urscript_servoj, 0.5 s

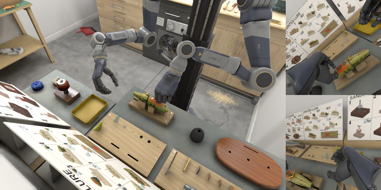R joints 48 9 -26 91 57 -75 -7, 482 -180 986, 0 74 -67, 100 0 0, 38, tips 15 20 124, 21 73 125, 4 73 125, -13 74 121, -28 76 110. L joints 39 39 -99 111 5 -85 65, 413 41 979, 0 0 -100, -100 8 0, 6, tips 15 -32 124, 16 -61 125, 7 -44 74, -10 -40 66, -22 -39 60. Torso joints 725. Base. Camera 878 237 1569, -56 -35 -75, -55 84 2
servoj([0.8430, 0.1568, -0.4592, 1.5901, 0.9991, -1.3142, -0.1299]) # right
rq_move(154) # right
set_thumb([0.015, 0.020, 0.124]) # right
set_index([0.021, 0.073, 0.125]) # right
set_middle([0.004, 0.073, 0.125]) # right
set_ring([-0.013, 0.074, 0.121]) # right
set_little([-0.028, 0.076, 0.110]) # right
servoj([0.6759, 0.6809, -1.7277, 1.9370, 0.0909, -1.4848, 1.1371]) # left
rq_move(240) # left
set_thumb([0.015, -0.032, 0.124]) # left
set_index([0.016, -0.061, 0.125]) # left
set_middle([0.007, -0.044, 0.074]) # left
set_ring([-0.010, -0.040, 0.066]) # left
set_little([-0.022, -0.039, 0.060]) # left
set_torso([0.725])
set_base([0.000, 0.000, 0.0000])

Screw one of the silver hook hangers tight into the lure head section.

rq_move(153) # right
set_ring([-0.012, 0.073, 0.121]) # right
servoj([0.6836, 0.6884, -1.7317, 1.9370, 0.1054, -1.4674, 1.1171]) # left
rq_move(255) # left
set_thumb([0.015, -0.039, 0.124]) # left
set_index([0.017, -0.053, 0.125]) # left
set_middle([0.007, -0.043, 0.075]) # left
set_ring([-0.010, -0.041, 0.066]) # left
set_little([-0.021, -0.039, 0.060]) # left
set_base([0.000, 0.000, -0.0001])
